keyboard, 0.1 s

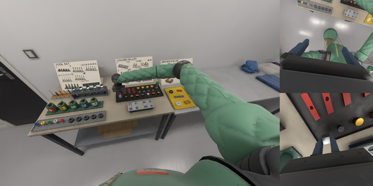R -191 683 635, 0 100 0, 100 0 0, 23. L -317 -129 224, 0 100 0, 98 0 17, 110. Base. Head -10 45. Camera 740, 0 71 70, 100 0 0

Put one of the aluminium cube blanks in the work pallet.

R> d13 r3 s12 q1 x23
